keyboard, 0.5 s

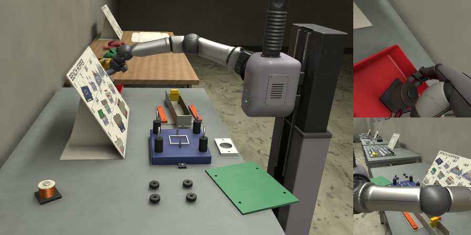R -308 489 1473, -1 100 1, -99 -1 -10, 53, tips 13 6 104, 20 72 106, 5 72 105, -8 34 54. Base. Camera 522, 1 38 92, 100 -4 0

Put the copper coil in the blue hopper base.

> d13 r78 s5 x1 thumb 0 1 1 ring 0 0 1
